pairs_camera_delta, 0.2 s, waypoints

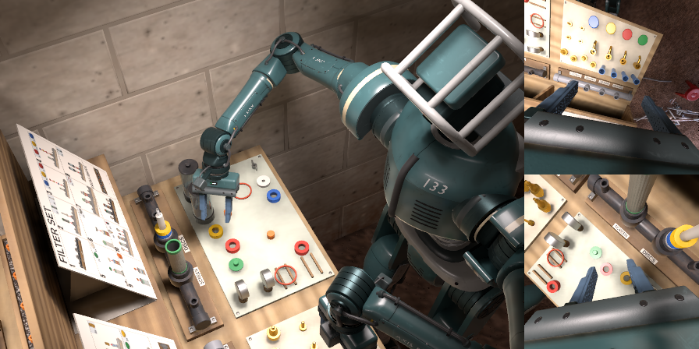R -119 106 1692, -3 89 45, -98 -11 15, 52. L 147 310 1174, 5 62 78, 48 67 -57, 110. Base. Camera 1530, -5 -62 -78

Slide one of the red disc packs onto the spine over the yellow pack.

R: position x=+27 y=+29 z=+39 rotation rx=+0.2 ry=-0.1 rz=-0.2 grip=+1 | L: position x=+0 y=+1 z=+1 | base forward=+0 left=+0 turn_left=+0.0
